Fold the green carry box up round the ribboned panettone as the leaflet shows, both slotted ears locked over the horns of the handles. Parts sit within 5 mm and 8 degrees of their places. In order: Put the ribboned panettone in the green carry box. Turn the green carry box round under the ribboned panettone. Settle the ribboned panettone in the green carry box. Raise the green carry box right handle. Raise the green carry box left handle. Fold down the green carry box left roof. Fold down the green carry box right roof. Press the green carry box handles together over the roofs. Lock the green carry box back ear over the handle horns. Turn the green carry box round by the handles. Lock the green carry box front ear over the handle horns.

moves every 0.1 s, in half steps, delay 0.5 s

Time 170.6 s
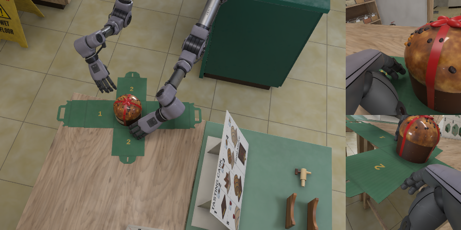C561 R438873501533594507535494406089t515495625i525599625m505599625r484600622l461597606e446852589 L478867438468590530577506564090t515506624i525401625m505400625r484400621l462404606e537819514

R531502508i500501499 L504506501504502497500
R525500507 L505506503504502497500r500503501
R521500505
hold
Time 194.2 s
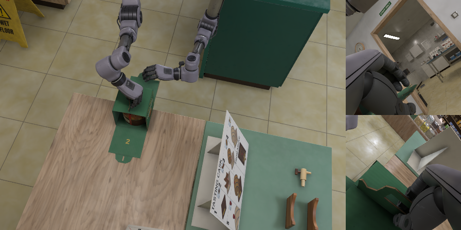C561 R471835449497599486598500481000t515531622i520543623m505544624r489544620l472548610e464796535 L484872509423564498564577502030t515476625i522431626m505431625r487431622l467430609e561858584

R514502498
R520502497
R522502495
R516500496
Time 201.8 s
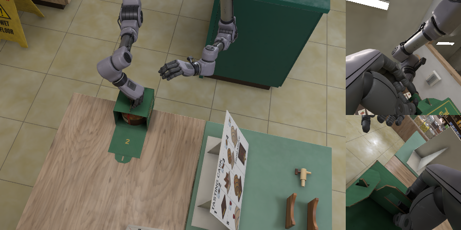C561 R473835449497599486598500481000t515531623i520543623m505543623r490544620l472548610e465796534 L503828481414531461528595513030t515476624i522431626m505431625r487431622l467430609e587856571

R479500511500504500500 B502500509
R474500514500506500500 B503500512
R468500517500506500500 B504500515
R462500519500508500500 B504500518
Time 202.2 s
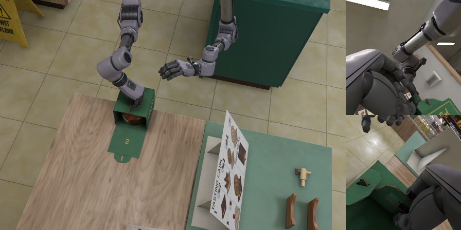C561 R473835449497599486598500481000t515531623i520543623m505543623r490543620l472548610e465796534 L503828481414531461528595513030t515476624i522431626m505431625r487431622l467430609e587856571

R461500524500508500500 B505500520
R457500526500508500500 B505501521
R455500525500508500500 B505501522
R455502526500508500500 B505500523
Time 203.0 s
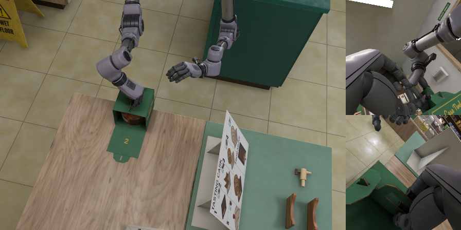C561 R472835449497599485598500481000t515531623i520543623m505543623r490543620l472548610e466808532 L512828477417531454527595516030t515476624i522431626m505431625r487431622l467430609e589856574

R468500519500506500500 B504500516
R472500516500506500500 B503500514
R479500511 B502500511
R487500508 B502500507
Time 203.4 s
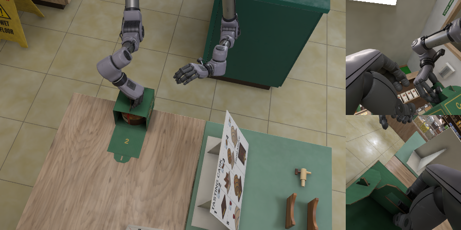C561 R473835449497599486598500482000t515531623i520543623m505543623r490543620l472548610e466815529 L521828475420531448526595517030t515476624i522431626m505431625r487431622l467430609e591856576

R493500505502502502500 B501500503
R498500500
R500500500500500500500
hold
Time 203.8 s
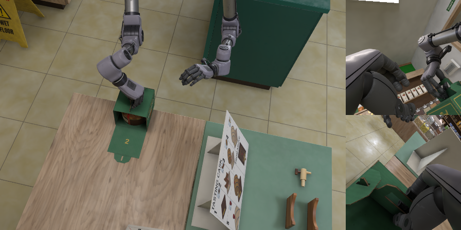C561 R473835449497599485598500482000t515531623i520543623m505543623r490543620l472548610e466820528 L526828473423531444525595518030t515476624i522431626m505431625r487431622l467430609e592856578

hold
R496500499500506500500 L491502493500504500500
R492500497500512500500 L484504486502506498500
R485500496500516500500 L479504481502506498500
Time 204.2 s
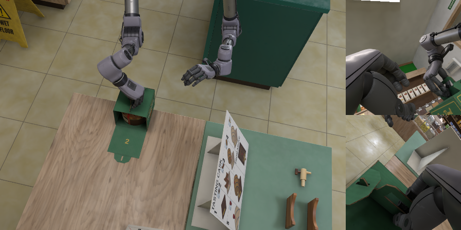C561 R473835449497599486598501481000t515531623i520543623m505543623r490543620l472548610e466820527 L528828473424531443525595519030t515476624i522431626m505431625r487431622l467430609e592856579

R486500498500518500500 L479504483502506498500
R484500498500520500500 L481506482501508496500
R481500497500522500500 L481504482499508496500
R479500495500526500500 L481504482500506498500
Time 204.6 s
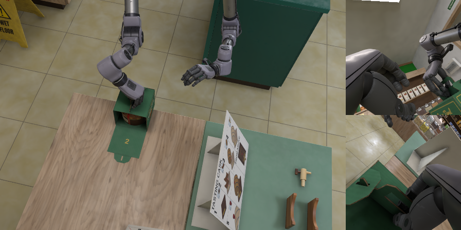C561 R473835449497599486598500480000t515531623i520543623m505543623r490543620l472548610e466820527 L528828473423531444525595519030t515476624i522431626m505431625r487431622l467430609e591857578

R477500495500528500500 L479504483502506498500
R477500497500530500500 L481506482502508498500
R475500495500532500500 L481506482502508498500
R475500495498532500500 L481504482502508498500
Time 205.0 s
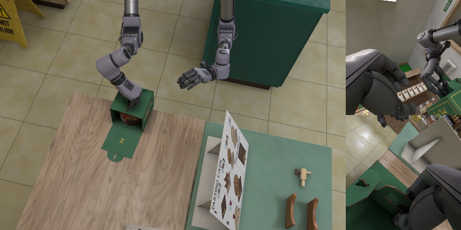C561 R470835448495599487595500468000t515531623i520543623m505543623r490543620l472548610e465822528 L523829469421533449528594518030t515476624i522431626m505431625r487431622l467430609e586857572

R473500496500534500500 L479504483502506498500
R473500496500536500500t504529488i498479487 L481504482501506496500
R471500496500536502500 L481504482501508496500
R473500496500536502500 L481504482500508498500
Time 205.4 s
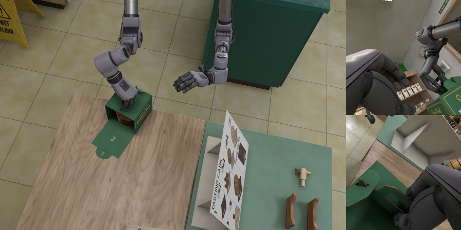C561 R465835448493599488586500449000t515531623i520543623m505543623r490543620l472548610e464825530 L519831465419535453530594517030t515476624i522431626m505431625r487431622l467430609e581857567

R471500498500536500500 L481506482500506498500
R469500498498536500500 L477506483502506498500
R469500498500536500500 L473506482502508498500
R471500498500536500500 L467508478501508496500
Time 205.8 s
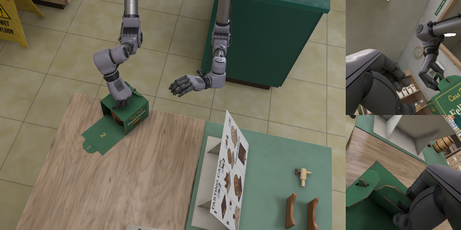C561 R459835447490599490571500429000t515531623i520543623m505543623r490544620l472548610e464827532 L515832462417537458533593516030t515476624i522431626m505431625r487431622l467430609e577856561

R471500496500536502500 L460510475501508496500
R473500498500536502500 L456512476502508498500
R473500498500534500500 L458512478502508498500
R475500497500532500500 L458510478501508496500
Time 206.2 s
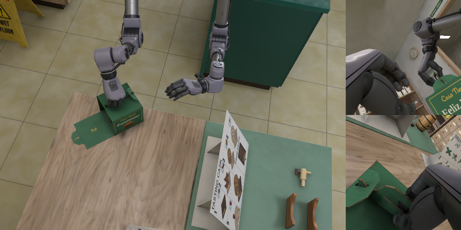C561 R453835446488599493549500413000t515531623i520542623m505543623r490544620l472548610e465829533 L510833458416538462535592515030t515476624i522431626m505431625r487431622l467430609e573854555

R476500499500532500500 L456510476501508496500
R478500499500530500500 L456512474501508496500
R478500499500528502500 L456512476501510496500
R480500499500526502500 L458512476502510498500
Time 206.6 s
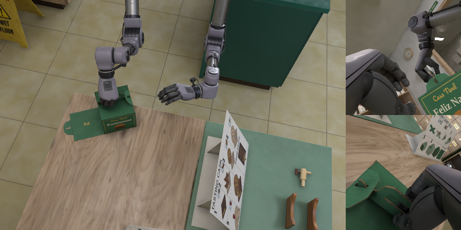C561 R447835446486599497524500403000t515531623i520542623m505543623r490544620l472548610e466829534 L502835453414541468538591513030t515476624i522431626m505431625r487431622l467430609e566851548

R482500501500524500500 L458512476500508498500
R484500500500522500500 L458512476499508496500
R486500500500520500500 L456512476501508496500
R488500500500518500500 L456512476501508496500
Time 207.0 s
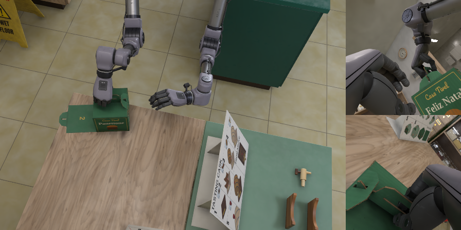C561 R441835446486599500501500400000t515531623i520542623m505543623r489544620l472548610e466829534 L492838449413543474541590512030t515476624i522431626m505431625r487431622l467430609e559846540

R490500499500514500500 L461510479501508496500
R494500501 L476506487
hold
L500502500
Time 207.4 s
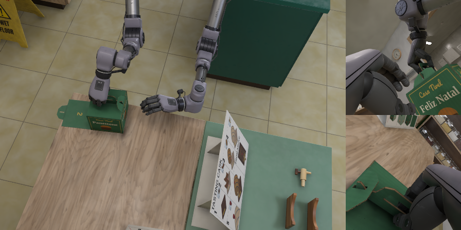C561 R437835446486599503483501401000t515530623i520542622m505543623r489544620l472548610e467828533 L483841444413545480544589509030t515476624i522431626m505431625r487431622l467430609e555838531

hold
Rt504523492i499485491m500493496r500498499
R500498500t501508498i500495498m500498499r500499500
R500498500500502500500t500499500i500501500m500501500r500501500
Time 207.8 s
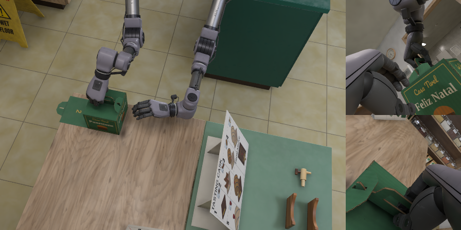C561 R435835445486599504474501404000t515530623i520542622m505543623r489544620l472548610e466828533 L475842440413547486546588507030t515476624i522431626m505431625r487431622l467430609e551829521

R500496500l500501500
R500494500i500501500m500501499r500501500l500502500
R500486500t500500499m500501500r500502500
R500474500t500499499i500505501m500503500r500503500l499504500
R500458500t500496500i501513501m500509501r499508500l498508500 L498500500
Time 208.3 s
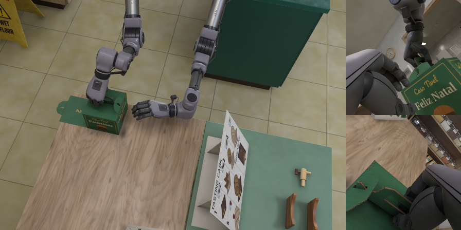C561 R435835446486599504474501404000t515529623i520543623m505544624r489545620l472548610e466828533 L475843439413547485546588508030t515476624i522431626m505431625r487431622l467430609e551829521

R496446501t501492501i502523502m500512501r499513501l497513501 L496502503
R475446508498498500500t501491501i502525500m500514500r499515501l497513500 L491506509500498500500
R452456515496494499500t500494501i502516501m500516501l497512500 L486508516500496500500
R441474522494486497500t500499501r499511501 L479512525500494500500
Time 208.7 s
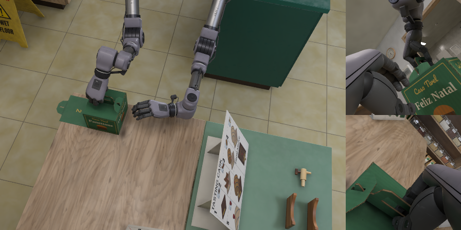C561 R435833446486599504473500404002t514527623i520542622m505545623r489546620l471550609e466827532 L475843440413547485546588508030t515476624i522431626m505431625r487431622l467430609e551829521

R443492526489478495500t500502500i500501501 L476516528500494500500
R450504529485472492500t500503500 L477512523500494500500
R454510531483470492500t500503500 L480508517500496500500
R452512531483470492500t500503500 L485504508
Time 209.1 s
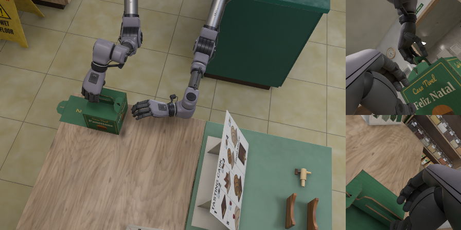C561 R432822446486599503474499403029t515518624i522566624m505560624r488561621l468564610e464823529 L474844441413547485546588508030t515476624i522431626m505431625r487431622l467430609e550830523

R452512531482468490500t500503500 L486502504
R452512531482468490500t500503500 L486500504
R452512531482470490500 L486500504
R450514533482468490500 L488500502
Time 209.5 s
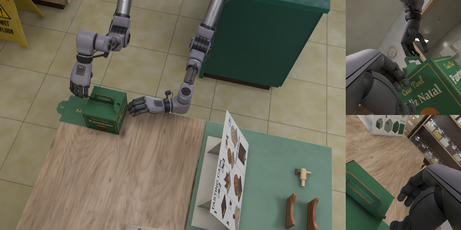C561 R420820452491599492491491401034t515520624i522569625m505569625r487570622l467570610e449827533 L469846446414547481546588510030t515476624i522431626m505431625r487431622l467430609e546835530

R450514533482468490500 L488500502
R450514533482468490500 L492500501
R450516533480470489500
R450524529480472489500 Li500499500
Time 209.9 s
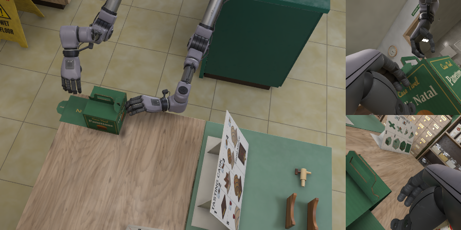C561 R411823458499598479513479403031t515523624i522569625m505569625r487570622l467570610e427833548 L466846447414547481546588510030t515476624i522431626m505431625r487431622l467430609e544836532

R451536525482478488500
R456554518482486488500
R462570515482492488500
R463580513482494488500
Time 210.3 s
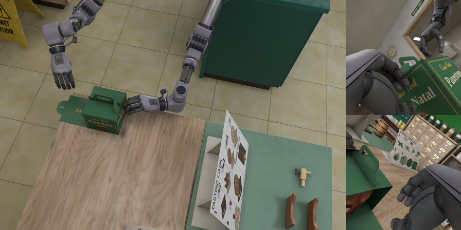C561 R401825464511594468533466412030t515524624i522569625m505569625r487570622l467570610e404828568 L465846447414547481546588510030t515476624i522431626m505431625r487431622l467430609e543835532

R463580511482494488500 Li500498500
R465580511482494490500
R465582511482494490500
R471576508485496492500
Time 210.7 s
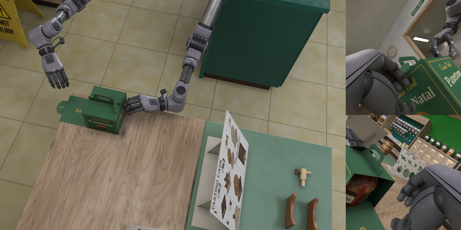C561 R392834469523588458542452423030t515524624i522569625m505569625r487570622l467570610e392820581 L465846447414547481546588510029t515476624i522432625m505431625r487431622l467430609e543835532

R475574506487496492500 Li500499500
R486566500491498495500
R495558495495498497500
R500546488498500500500
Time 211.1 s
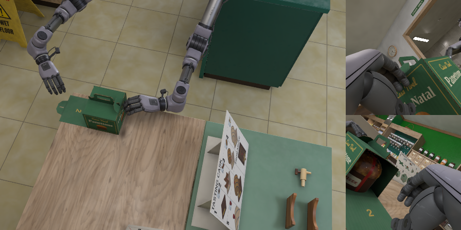C561 R385851471532579448541439432030t515524624i522569625m505569625r487570622l467570610e393822584 L465847447414547481546588510030t515476624i522431625m505431625r487431622l467430609e543835532

R505534481500500500500
R511518474500500500500
R512506468
R511502462
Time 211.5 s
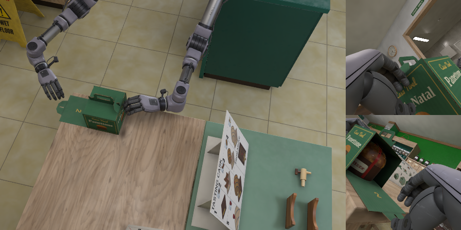C561 R381866472537572442539431439030t515524624i522569625m505569625r487570622l467570610e397824575 L465847447414547481546588510030t515476624i522431625m505431625r487431622l467430609e543835532

R511500464
R509498477
hold
hold
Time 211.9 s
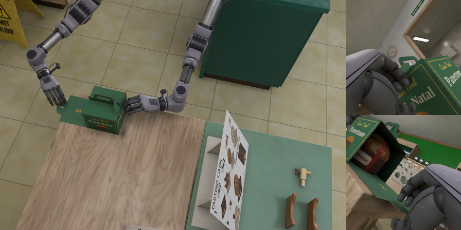C561 R383872467538571441539430440030t515524624i522569625m505569625r487570622l467570610e401823564 L465847447414547481546588510030t515476624i522431625m505431625r487431622l467430609e543835532

hold
hold
hold
L498500500i500500501
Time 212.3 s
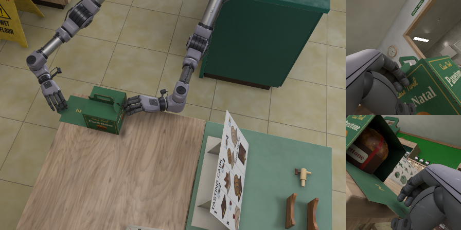C561 R385872461538572441539430440030t515524624i522569625m505569625r487570622l467570610e403817554 L465846447414547481546588510030t515476624i523430625m505431625r487431622l467430609e543835532

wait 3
R496480503498502498500 Li500499500
R497458506495502497500
R501446510491500495500
R505440505487500492500 Li500499500
R510438501482500488500
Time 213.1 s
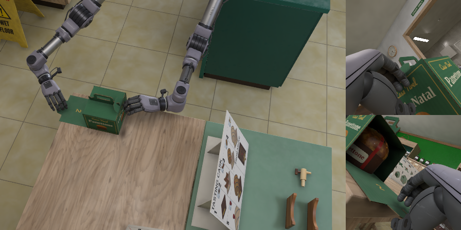C561 R385872462538572441539430440030t515524624i522569625m505569625r487570622l467570610e403817554 L465846447414547481546588510030t515476624i522431626m505431625r487431622l467430609e543835532

R514436502478498485500
R520436501475494483500
R524440499478490485500 Li500498499
R532442496480484485500t500501500
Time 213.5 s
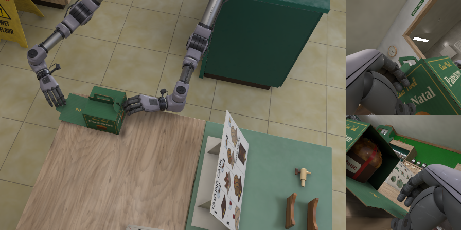C561 R385863463539568438537427443030t515524624i522569625m505569625r487570622l467570610e401823564 L465847447414547481546588510030t515476624i522431626m505431625r487431622l467430609e543835532

R536446495480480485500 Li500499500
R541450492482476484500
R545456492484476486500 Li500500501
R549460489488476488500
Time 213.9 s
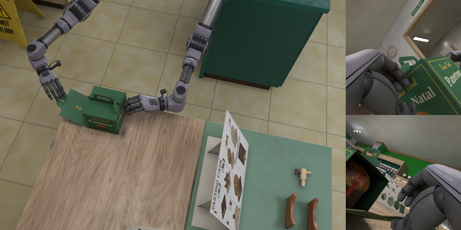C561 R388849462547554430530416456030t515524624i522569625m505569625r487570622l467570610e399823569 L465847447414547481546588510030t515476624i522431626m505431625r487431622l467430609e543835532

R551466489493478493500t500502500
R551474487497480496500
R547480487500482498500 L498500500
R541484488500484498500
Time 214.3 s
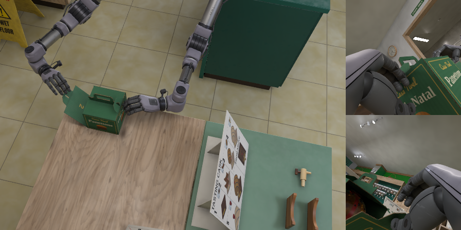C561 R397837461562538432526407472030t515524624i522569625m505569625r487570622l467570610e400822564 L464847447414547481546588510030t515476624i523430625m505431625r487431622l467430609e543835532

R537488491500486500500
R535492491500490500500
R529496494500492500500
R518498497t501500500
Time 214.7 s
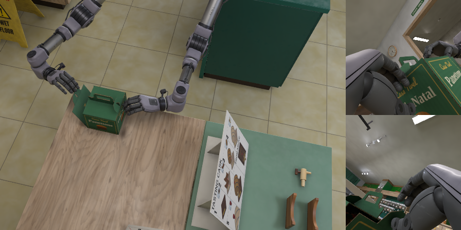C561 R408830459574531441525405480029t515525624i522569625m505569625r487570622l467570610e404821557 L465846447414547481546588510030t515476624i522431625m505431625r487431622l467430609e543835532

hold
Rt500499500
hold
R500500500
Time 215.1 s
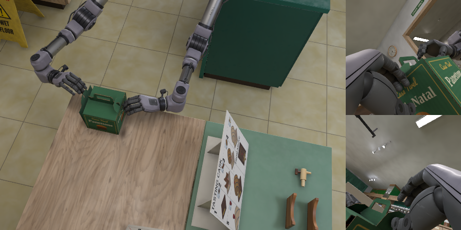C561 R416828457579531448526405483029t515525624i522569625m505569625r487570622l467570610e407820553 L464846447414547481546588510030t515476624i522431625m505431625r487431622l467430609e543835532

R504498499
R508498497 Li500498500
R512498498
R512498498
R512500498
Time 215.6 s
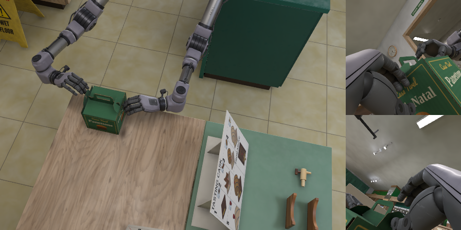C561 R418828457580531449526405483029t515525624i522569625m505569625r487570622l467570610e408821552 L464846447414547481546588510030t515476624i522431625m505431625r487431622l467430609e543835532

R510500497
R512500496
R512502496
R512504496
